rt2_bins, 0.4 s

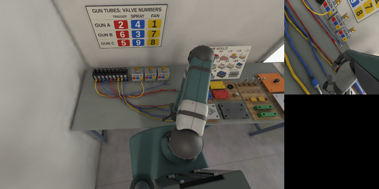R 336 -141 54, -5 -26 -97, 99 -13 -2, 13, tips 17 28 106, 17 67 108, 7 44 74. Base. Head -10 59. Camera 7 160 948, 51 -9 -86, -17 -98 0

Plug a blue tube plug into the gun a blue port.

0 121 126 125 130 124 120 222 128 128 128 128 128 128 128 128 128 128 128 128 128 128
